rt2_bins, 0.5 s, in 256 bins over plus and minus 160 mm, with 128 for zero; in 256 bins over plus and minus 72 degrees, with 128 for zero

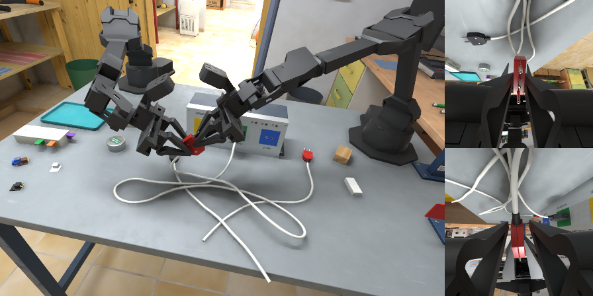R 493 -34 933, -33 77 -55, -90 -42 -5, 28. L 485 -17 953, 38 -63 -67, 89 45 8, 13. Camera 879 166 1278, -75 -23 -62, -36 93 8

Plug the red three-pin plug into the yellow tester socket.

0 126 128 123 128 129 129 147 128 128 128 128 128 128 224
